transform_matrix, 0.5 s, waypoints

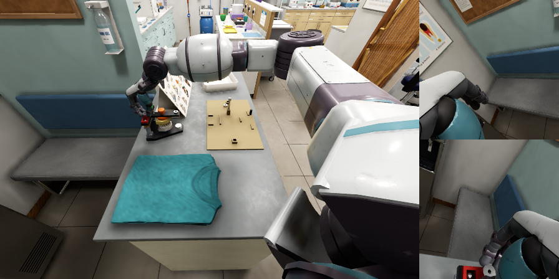R 789 -291 143, 0 0 -100, 93 36 0, 14, tips 21 39 153, 34 73 154, 8 75 154. L 721 175 468, 1 0 -100, -100 0 -1, 119, tips 22 14 152, 30 -130 154, 6 -130 154. Base. Head -47 45. Camera 168 -59 571, 48 -51 -71, -73 -68 0
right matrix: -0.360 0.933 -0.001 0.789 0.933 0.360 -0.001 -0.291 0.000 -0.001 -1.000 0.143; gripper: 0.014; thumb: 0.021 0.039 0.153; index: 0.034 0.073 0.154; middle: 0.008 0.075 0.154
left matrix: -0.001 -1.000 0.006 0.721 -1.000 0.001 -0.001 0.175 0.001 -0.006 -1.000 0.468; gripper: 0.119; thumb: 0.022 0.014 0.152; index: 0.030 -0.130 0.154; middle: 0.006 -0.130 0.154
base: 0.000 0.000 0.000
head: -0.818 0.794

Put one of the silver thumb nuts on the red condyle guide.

right matrix: 0.443 0.896 0.008 0.790 0.896 -0.443 -0.001 -0.290 0.003 0.008 -1.000 0.141; gripper: 0.000; thumb: 0.024 0.056 0.148; index: 0.033 0.065 0.152; middle: 0.008 0.067 0.151
left matrix: -0.001 -1.000 0.005 0.721 -1.000 0.001 0.000 0.175 0.000 -0.005 -1.000 0.466
